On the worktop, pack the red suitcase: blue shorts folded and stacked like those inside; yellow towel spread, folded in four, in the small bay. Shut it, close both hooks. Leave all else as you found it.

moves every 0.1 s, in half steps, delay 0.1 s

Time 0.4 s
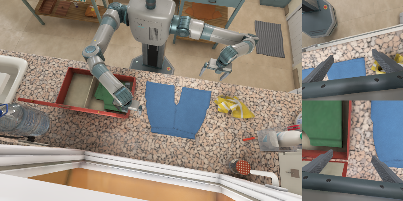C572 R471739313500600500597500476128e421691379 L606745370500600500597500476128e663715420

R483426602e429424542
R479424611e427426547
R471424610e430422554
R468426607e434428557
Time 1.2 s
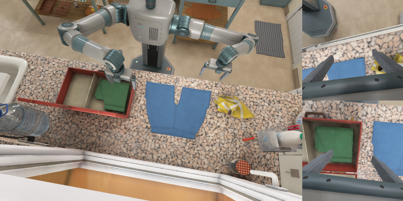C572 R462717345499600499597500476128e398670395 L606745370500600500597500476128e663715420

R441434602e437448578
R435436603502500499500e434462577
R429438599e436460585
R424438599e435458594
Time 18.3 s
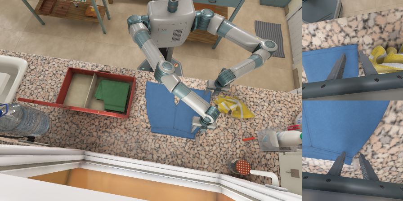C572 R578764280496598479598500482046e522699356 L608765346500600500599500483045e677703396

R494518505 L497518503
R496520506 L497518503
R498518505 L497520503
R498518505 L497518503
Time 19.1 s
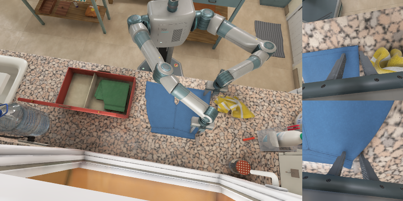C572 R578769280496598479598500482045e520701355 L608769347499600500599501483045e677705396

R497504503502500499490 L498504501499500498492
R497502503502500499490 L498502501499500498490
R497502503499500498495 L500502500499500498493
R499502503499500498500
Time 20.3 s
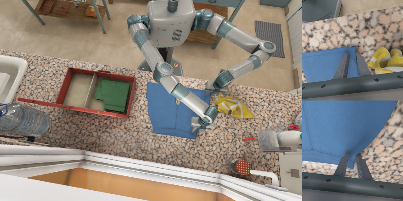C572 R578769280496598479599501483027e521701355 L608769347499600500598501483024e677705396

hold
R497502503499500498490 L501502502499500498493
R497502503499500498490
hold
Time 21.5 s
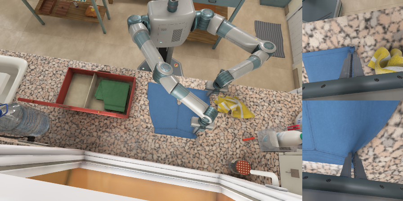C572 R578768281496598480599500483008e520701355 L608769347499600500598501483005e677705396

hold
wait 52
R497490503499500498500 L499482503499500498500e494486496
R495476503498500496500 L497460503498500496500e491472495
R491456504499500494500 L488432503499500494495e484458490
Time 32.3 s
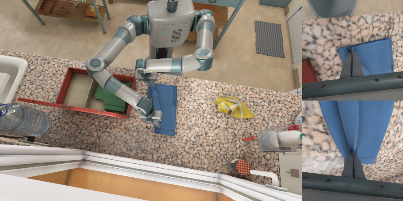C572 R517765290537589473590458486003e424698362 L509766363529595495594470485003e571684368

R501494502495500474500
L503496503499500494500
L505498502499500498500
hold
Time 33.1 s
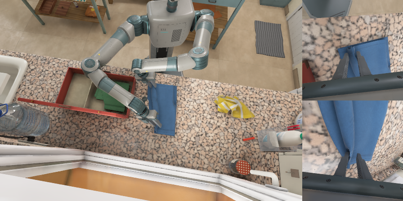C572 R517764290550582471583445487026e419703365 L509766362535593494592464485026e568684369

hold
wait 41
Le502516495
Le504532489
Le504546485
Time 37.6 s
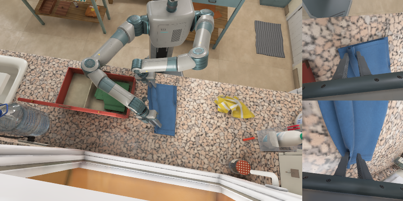C572 R517765290550582471583445487026e419703365 L509766363535593494592464485026e569685368

R499498503 L499500503
R491498504 L491498504
R483498506 L483498506
R475496507 L475498507
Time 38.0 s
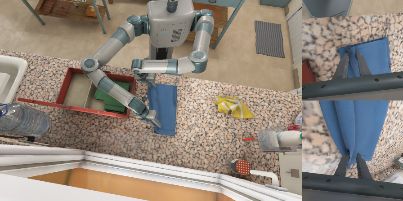C572 R516765290549582471583445487026e418703365 L508766363535593494592464485026e568689367

R472496506 L472498506
R470498507 L472498506
R472496506 L472496506
R473494508 L472494506
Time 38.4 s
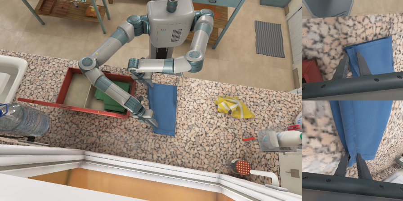C572 R511765291550582471583445487026e415703367 L503766363535593494592464485026e564690368

R475484507502500504500 L475484507500500504500
R481468507501500513500 L481470507501500513500e505484502
R489448505504500522500 L489450505504500522500
R499428503505500531500e548430480 L499430503504500529500
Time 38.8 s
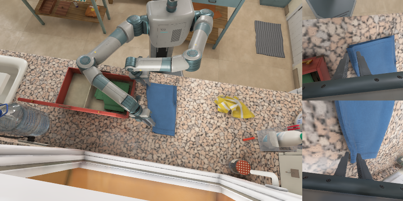C572 R506761292546584471585448487026e413702369 L498763364532595495593468485026e561689370

R510414502506500532500e565418474 L509414500504500533500
R522404499505500535500 L522404499505500535500
R528406498504500533500 L528406498504500533500
R530422499503500531500 L530424499504500529500
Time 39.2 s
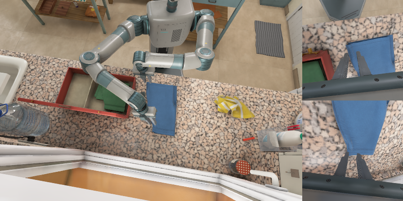C572 R509745291527593475594468485026e426685364 L501746364510599498598490484026e579682367

R524446500505500524500 L526446499504500522500
R513470500502500514500
L505488502503500505500
hold
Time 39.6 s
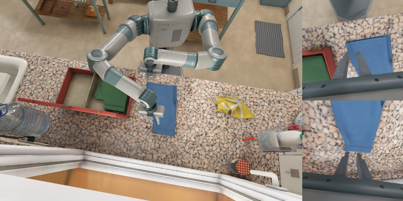C572 R512738291517596476597479485026e435679362 L504739363500600500599500484026e588681366

hold
hold
hold
hold
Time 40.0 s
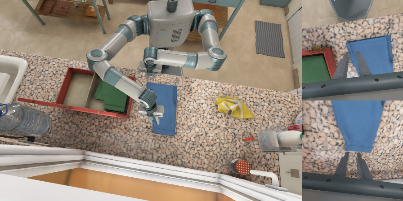C572 R512738291517596476597479485026e435679362 L504739363500600500599500484026e588681366

R496498506500508500500 L519498498500508500500
R489498509503516501500 L541498492500516500500
R480500514504528500500 L568500484500526500500
R475500518506534499500 L587500480500534500500
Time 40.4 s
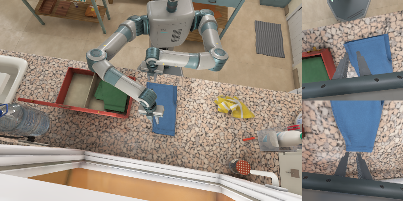C572 R510738292515596476595479477026e435678363 L509739362500600500597500476026e593682365

R471502522508540498500 L595502476500540500500
R470502525508542498500 L595502476500542500500e588520499
R471504527508542498500 L587504478500544500500
R476504529508542498500e495486509 L578504477500544500500
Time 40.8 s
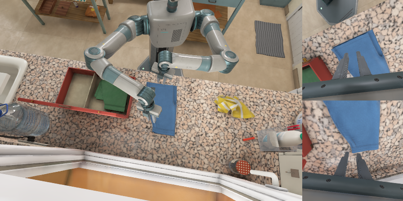C572 R505739295510597477586480454026e432677365 L525740357500600500588500453026e609686365

R478504530509542500500 L568504480498544501500
R480504529509542500500 L561504479497542503500
R483506530510542498500 L554506478496540506500
R484506532513540494500 L548506476494540507500
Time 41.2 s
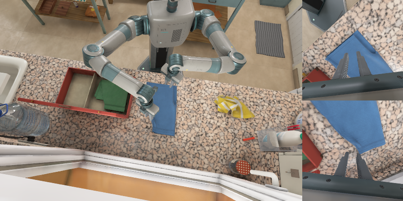C572 R501740300506598480571482432026e430675367 L536741353497600499573501432026e620690365

R486506533514540491500 L543508474493540510500
R487508534516538491500 L539508471492542510500
R491508537516538491500 L538510467492542510500
R493510538516538492500 L535510466493542510500
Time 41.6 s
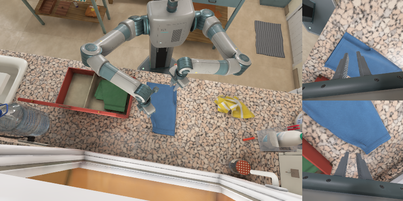C572 R499742306507599487552485416026e427675368 L543743348491600497554502416026e630696367

R494510540516540491500 L528512465494540511500
R495512542516540491500 L521514464494540511500
R499514545516540491500e484504508 L514516463492540512500
R501516546516538491500e484504508 L509518463492542510508
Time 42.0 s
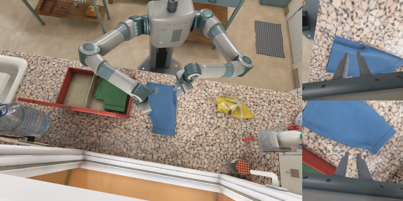C572 R498744312511599494530491405026e424676370 L547746341483599496532502405026e636702368

R506518550516538491500e484504508 L499520461493542510500
R512520554516538491522 L490524459494542507516
R523532569512540492500 L473532451497542503500
R532544580507540497523 L460542446499540503510
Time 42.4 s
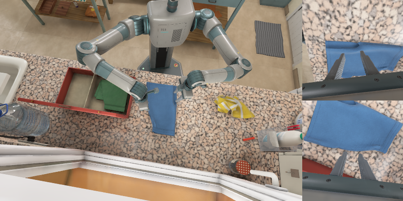C572 R499749321515599500507499400048e420677372 L545750333478598499506500400050e635708367

R537554571502536499500 L457548458498536501500
R535556552500530500500 L464550475498528501500
R528552527 L478548490498518501500
R519544513e513512485 L486542498
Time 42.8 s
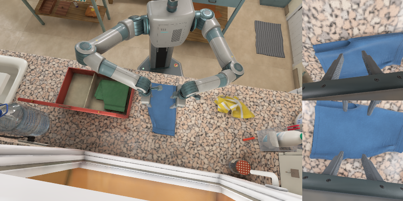C572 R504757331515599498489500401060e420677372 L539758328478597503489500401060e627712364

R511528504 L493528503
L497512503
hold
hold
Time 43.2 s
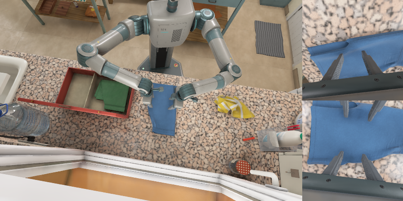C572 R506762331515599498487500401060e421679370 L537762327477597503487500401060e626716364

hold
hold
R505506502 L501506502
R507516501 L501514502
R507522501 L502522504
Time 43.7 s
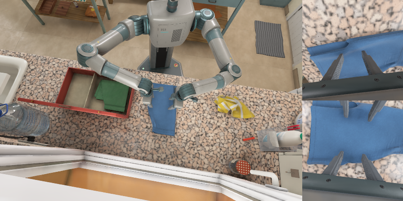C572 R506763331515599498487500401060e421679370 L537763327477597503487500401060e626716364

R507524501 L503524503
R508524503 L503524503e505510502
R510522502 L503520501
R507514501 L501514502
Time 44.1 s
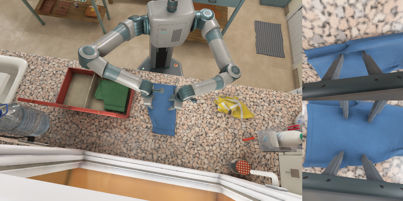C572 R507768331515599498487500401060e422681368 L537768327477597503487500401060e627718364

hold
hold
hold
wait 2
R501504502500500500490 L501504502500500500490
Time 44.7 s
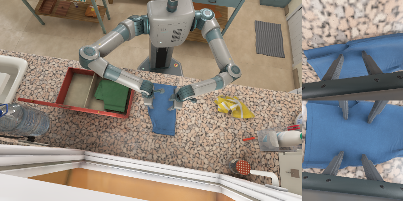C572 R508768331515599498487500401060e423682368 L537768327477597503487500401060e627718364

hold
R501502502
hold
R501502502500500500490 L503504501500500500490
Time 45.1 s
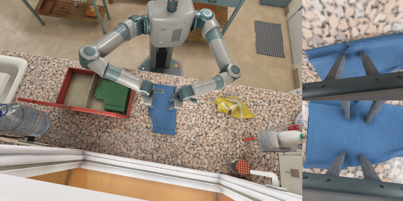C572 R508768331515599498487500401051e423682368 L537768327478597503487500401050e627718364

R501502502500500500490 L503504501500500500490
hold
hold
R501502502500500500490 L501504502500500500490
R501502502500500500490 L501504502500500500490
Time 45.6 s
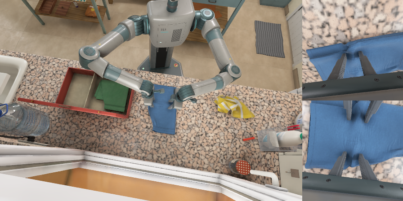C572 R508768331515599498487500401032e423682368 L537768327477597503487500401041e627718364

R501502502500500500503
L501504502500500500503
R501502502500500500490 L501504502500500500491
R501502502500500500490 L501504502500500500490
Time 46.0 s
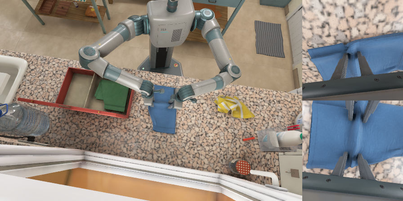C572 R508768331516599498487500401034e423682368 L537768327477597503487500401034e627718364

R502502504500500500490 L502504504500500500490
hold
R501502502500500500490 L503504501500500500490
R501502502 L503504501500500500490
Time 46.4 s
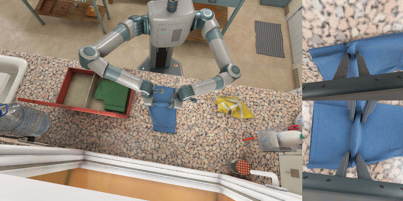C572 R508768331516599498487500401014e423682368 L537768327477597503487500401014e627718364

R501502502500500500494 L503504501500500500493
L503504501500500500493
R501502502500500500494 L503506501500500500495
R501502502500500500494 L501506502500500500495
R501502502500500500495 L501506502500500500495
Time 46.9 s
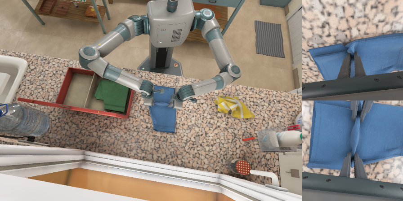C572 R508768331516599498487500401010e422682368 L537768327477597503487500401010e627718364

R501502502500500500495
R501502502500500500495
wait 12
R502484504498500501500 L503488501
R502464504 L503470501497500499500
R501436502496500502500e501466513 L501442502496500500500
R502414504494500501500e502456519 L502416504494500501500
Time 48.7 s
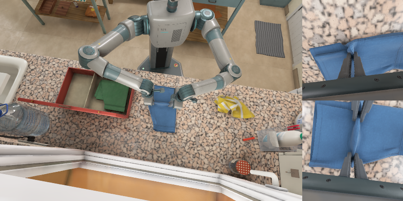C572 R508765331516599497487499401010e422681369 L537765327478597502487499401008e627717364

R502402504494500501500e501452522 L503400505494500501500
R500400504494500501500 L503398505494500501500
R501398502494500501500 L502400504494500501500
R501400502494500501500 L501400502494500501500
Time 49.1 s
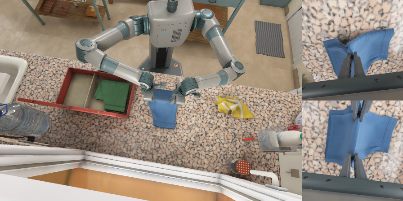C572 R508747331515599493487495401010e422671374 L538747328477597498487495401008e626706364

R502400504495500503500 L501400502494500501500
R502398504493500503500e510454522 L502398504494500501500
R502398504492500502500e513454523 L502400504494500501500
R503398503492500502500e513456523 L503398503492500502500
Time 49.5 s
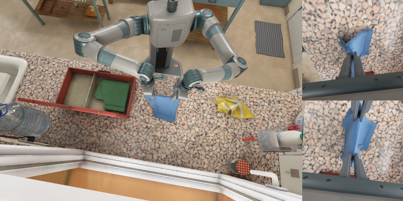C572 R508729331514598489487491401010e422663378 L537730327477597494487491401008e624696365

R502398504494500501500e514460520 L502398504
R501400502494500501500e515462517 L501398502494500501500
R501400502494500501500e515462519 L501400502494500501500
R502400504494500501500 L502402504492500502500e485436516
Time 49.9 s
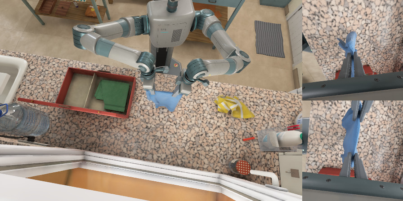C572 R508712331514598485487487402010e424656382 L537712327476597491487487402008e622685367

R502408504494500501500 L502410504492500502500e490432522
R502420504495500503500 L503420503e492430526
R503438503495500503500 L503438503496500500500e492446521
R501454502 L503452501496500502500
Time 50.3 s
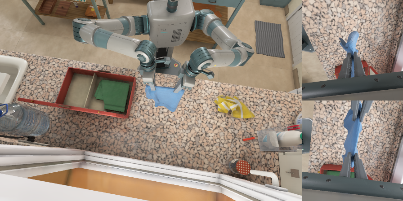C572 R508699331514597482487484402010e426651385 L537699328476596488487484402008e620676370

R501472502 L501472502
hold
hold
hold
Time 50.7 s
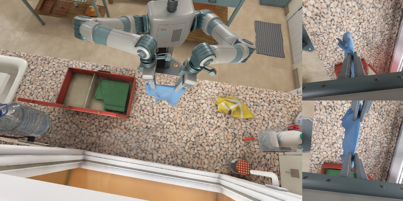C572 R508695331513597481487483402010e428649386 L537695327475596486487483402008e620671372

hold
hold
L504496505
hold
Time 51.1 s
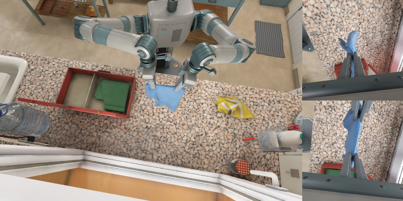C572 R508695331513597481487483402010e428649386 L537695327475596486487483402008e620671372

hold
hold
hold
hold
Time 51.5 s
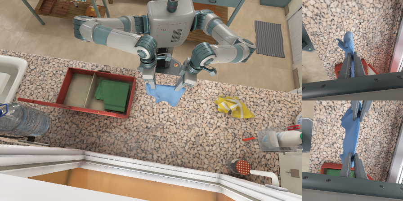C572 R508695331513597481487483402010e428649386 L538695328475596486487483402008e620671372

hold
hold
hold
hold
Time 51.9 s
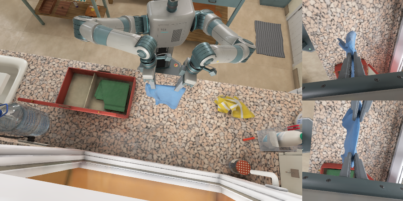C572 R508695331513597481487483402010e428649386 L538695328475596486487483402008e620671372

hold
hold
B499495491
B497486475
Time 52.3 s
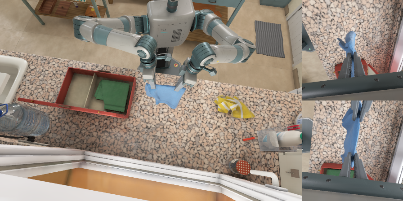C572 R507695331513597481487483402010e428649386 L537695328475596486487483402008e620671372

R495498504499500498500 B495477458
B494470446
R486498504 B493466439
B492465438
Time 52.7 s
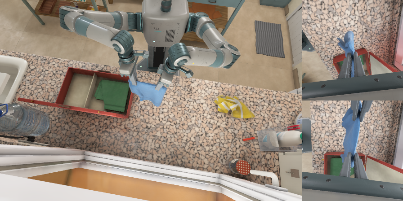C572 R471695339510597479471483406010e401649407 L500695331473596491471483406008e589671362

B493469444
B495476456
B497486472
hold
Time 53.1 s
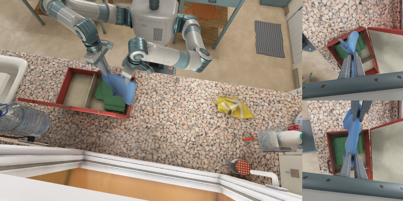C572 R441695351508597478459483410010e382649426 L469695339473596494459483411008e562671357

hold
L508498498500500500500
hold
hold
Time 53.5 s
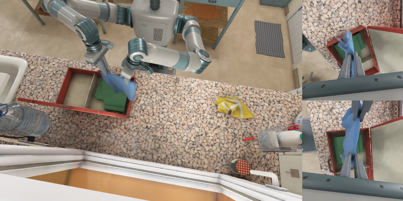C572 R444695350507597478459483410010e382649426 L471695338472596494459483411008e562671357

hold
L502498504
hold
hold
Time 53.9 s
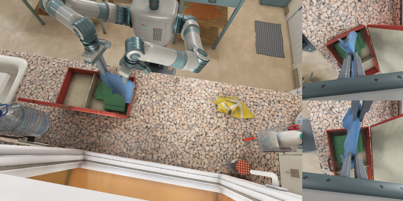C572 R442695351507597478459483410010e382649427 L469695338473596494459483411008e561670357

hold
hold
hold
hold
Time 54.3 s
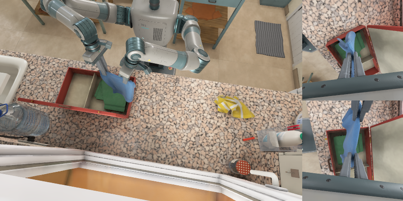C572 R442695351507597478459483410010e382649427 L470695338473596494459483411008e561671357

hold
hold
hold
hold
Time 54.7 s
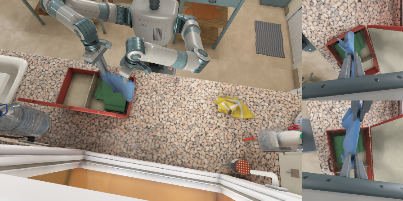C572 R442695351507597478459483410010e382649427 L470695338473596494459483411008e561671357

hold
hold
hold
hold
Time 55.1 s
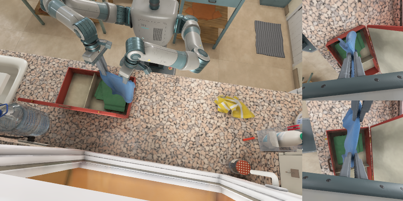C572 R442695351507597478459483410010e382649427 L470695338473596494459483411008e561671357

hold
hold
hold
hold
